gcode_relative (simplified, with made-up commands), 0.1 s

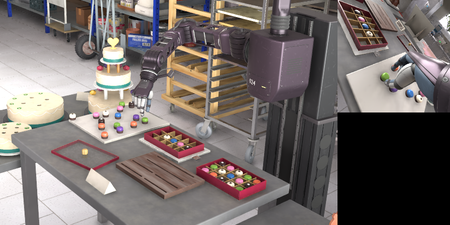R 415 -281 57, 0 0 -100, 82 57 0, 19, tips 13 17 104, 13 61 106, 5 36 62, -8 34 55, -18 33 50. Base. Camera 1372 1408 828, -49 -79 -37, -85 52 3

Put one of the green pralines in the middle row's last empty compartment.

G91 G1 X-0.2 Y-0.1 Z-5.7 A0.0 B0.0 C0.0 S18.6
